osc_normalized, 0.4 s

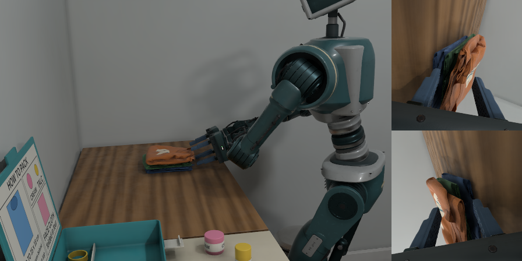R 587 -69 46, 73 59 -35, -28 -21 -94, 51. L 524 23 56, 84 42 -34, 31 15 94, 51. Base. Camera -339 1463 579, 50 -83 -24, -86 -51 -3

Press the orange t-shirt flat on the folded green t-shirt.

[0.047, 0.039, 0.002, 0.000, 0.000, 0.000, 0.13, 0.029, 0.024, 0.006, 0.000, 0.000, 0.000, 0.13, 0.000, 0.000, 0.000]
